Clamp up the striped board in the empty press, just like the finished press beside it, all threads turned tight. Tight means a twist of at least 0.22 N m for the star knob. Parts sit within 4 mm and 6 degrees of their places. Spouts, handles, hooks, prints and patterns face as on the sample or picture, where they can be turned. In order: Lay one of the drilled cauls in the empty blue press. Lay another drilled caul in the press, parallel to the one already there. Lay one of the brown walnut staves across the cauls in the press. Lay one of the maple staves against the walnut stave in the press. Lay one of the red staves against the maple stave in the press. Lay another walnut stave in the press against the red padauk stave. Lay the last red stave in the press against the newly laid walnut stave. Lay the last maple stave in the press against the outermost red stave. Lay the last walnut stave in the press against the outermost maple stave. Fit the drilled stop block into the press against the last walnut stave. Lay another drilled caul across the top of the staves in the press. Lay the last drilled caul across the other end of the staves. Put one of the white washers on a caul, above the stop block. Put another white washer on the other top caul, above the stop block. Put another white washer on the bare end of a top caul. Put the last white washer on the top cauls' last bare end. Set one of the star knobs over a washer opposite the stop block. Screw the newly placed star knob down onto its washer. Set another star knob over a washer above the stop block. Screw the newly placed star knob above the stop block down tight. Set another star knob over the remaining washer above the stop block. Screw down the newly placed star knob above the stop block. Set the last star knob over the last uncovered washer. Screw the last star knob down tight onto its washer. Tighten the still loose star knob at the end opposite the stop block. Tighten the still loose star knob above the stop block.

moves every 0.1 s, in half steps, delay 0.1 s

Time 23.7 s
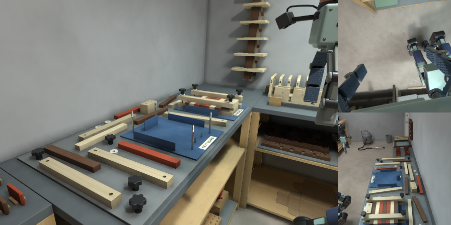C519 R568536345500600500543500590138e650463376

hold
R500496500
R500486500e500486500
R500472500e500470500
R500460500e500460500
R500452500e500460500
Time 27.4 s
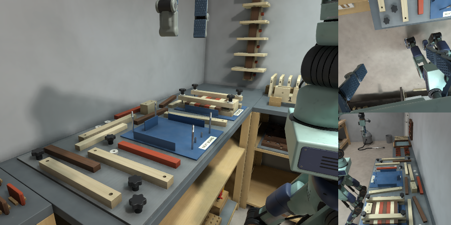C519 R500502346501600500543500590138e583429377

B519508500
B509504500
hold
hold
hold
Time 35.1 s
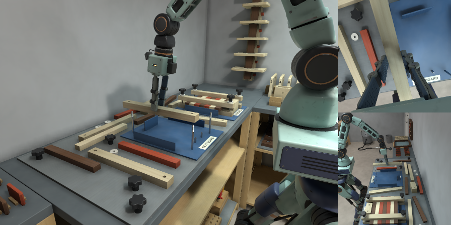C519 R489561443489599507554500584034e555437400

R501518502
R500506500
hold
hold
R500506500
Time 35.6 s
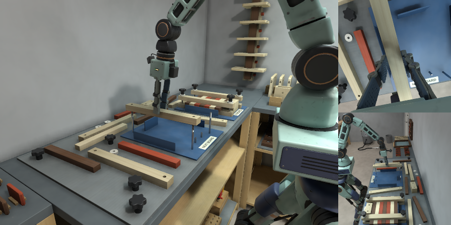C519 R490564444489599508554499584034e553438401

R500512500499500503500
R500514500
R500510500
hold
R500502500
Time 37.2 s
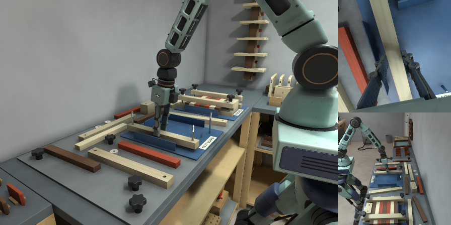C519 R490589444488599507554500584034e540448409

R500510500
hold
hold
R500502500498500501510
hold
hold
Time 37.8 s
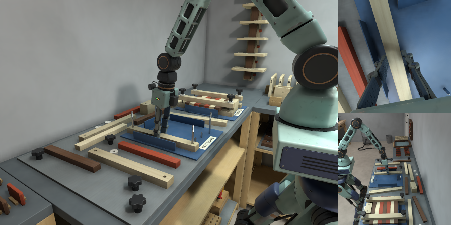C519 R490591444488599507554501584039e540449410

hold
R500488500
R500466500
R493450505500506500500
R485442515497514499500
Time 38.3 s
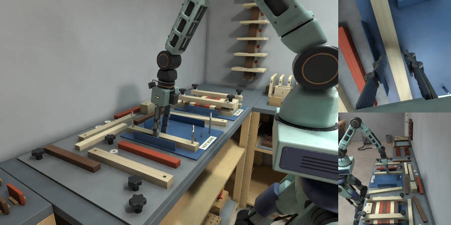C519 R490586444488599507555501584044e543446408

R472444525496524500500
R465454535496532500500
R461462536496536500500e480512493
R459466537494536500500e477514497
R462468538494536502500
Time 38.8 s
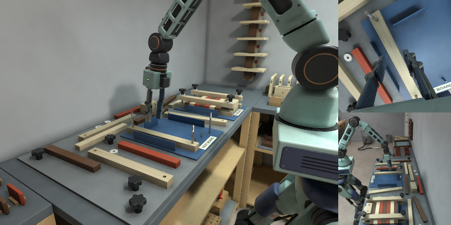C519 R481573452490599506575504566044e540447406

R462468538494538502500
R462472538494536502500
R458476539497536503500
R460484539497536503500
R459490537495538504500
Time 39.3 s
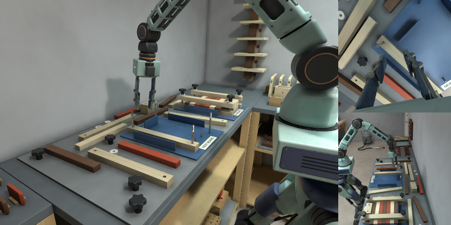C519 R470565463489599505593508536044e534453408

R460500539496538506500
R460508539498536505500
R460514539498536505500
R460520539496536506500
R460526539497538508500
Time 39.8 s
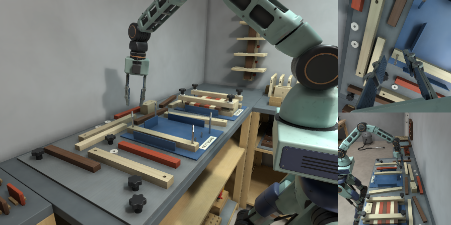C519 R459566473487599505599513501044e526464414

R460528539499536507500
R459528537500536506500
R460530539500538506500
R460530539499536507500
R460532539499536507500
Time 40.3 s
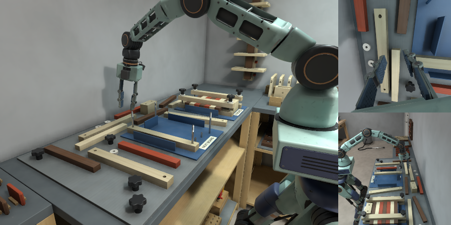C519 R448574483485598508593517466044e518479420

R468534533500530506500
R478534520502520504500
R487524510501510502500
hold
R500502500501500502500
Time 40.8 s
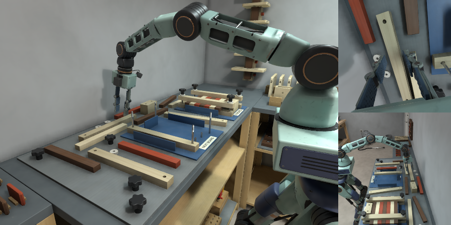C519 R442582489484598511584519449044e515490423

hold
hold
R495516504
R493534505
R492548506
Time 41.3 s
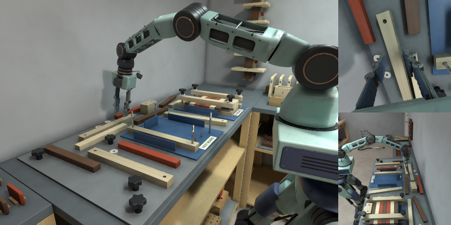C519 R442583489483598511583520449044e515491423

R492548506
R493540505501500502500
R494526502
R498512501
hold
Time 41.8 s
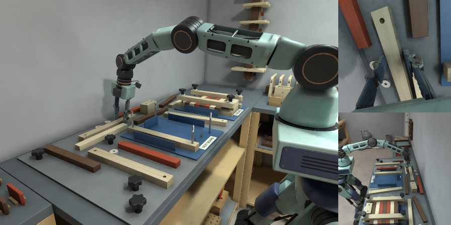C519 R440594491483598511583521449044e514499426

hold
hold
R499500498500500500460
R499500498500500500460
R500500500500500500460
R500500500500500500461
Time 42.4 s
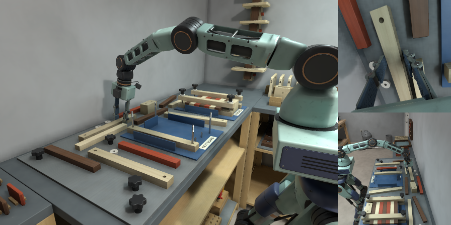C519 R440595491482598511583521449039e514499426

hold
hold
R500498500
R500478500
R503454501500498500500
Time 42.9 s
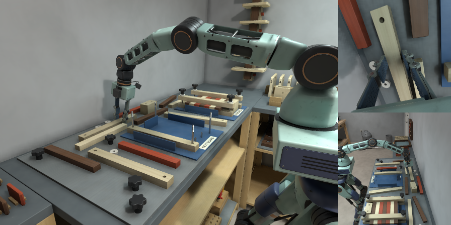C519 R440594490482598511583521449036e514499426

R515428500500486500500
R532412499500474500500
R548412499500466500500
R551422498500464500500
R551430498497464499500
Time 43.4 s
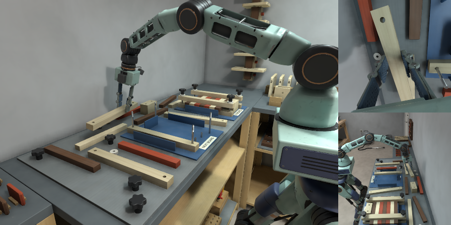C519 R448574490480598508592521467034e521478424

R553436497499462498500
R554456499499460498500
R553476497498462501500
R552490500498462501500
R551494498499462498500
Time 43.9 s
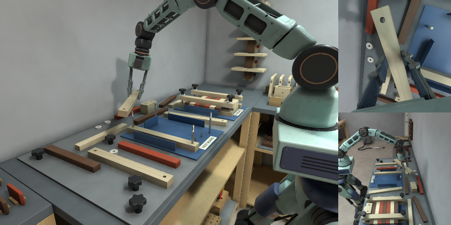C519 R462562490479598500598521502034e532465426

R553494497499462498500
R553496497500462500500
R554496499498462501500
R552496500497462499500
R552496500499462498500
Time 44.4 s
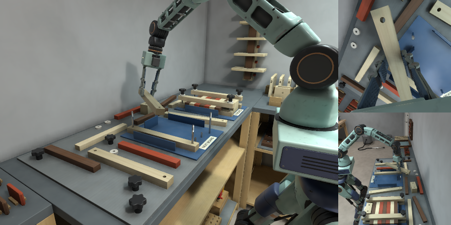C519 R475561489480598493591521534034e540460429

R551498498499462498500
R553498497500462500500
R551498498500462500500
R554500499499462498500
R551502498499464498500
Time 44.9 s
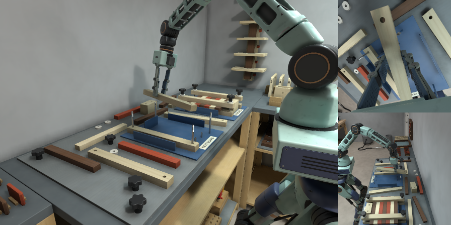C519 R489560489484598487573521565034e547456432

R545508498497468499500
R539516499497474499500e506504508
R522526500500484500500
R508528499500494500500
R503518501
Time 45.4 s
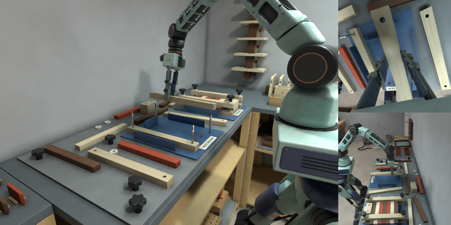C519 R500564488488598482553521582034e551456435

R501506502499500498500
hold
hold
R499500498505500496500
R499500498509500492500
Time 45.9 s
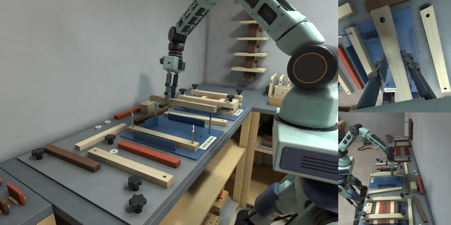C519 R500566489489598483553521582034e550457434

R498500496515500489500
R498502496517500489500
R498504496513500490500
R497506499506500493500
R500508500
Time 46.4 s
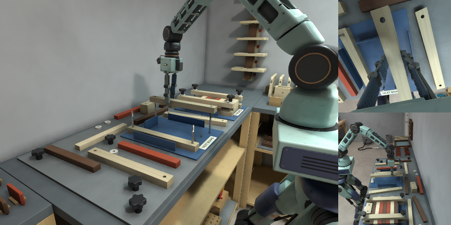C519 R500567488498600495554506584034e546455428

R503510501
hold
hold
hold
R500516500
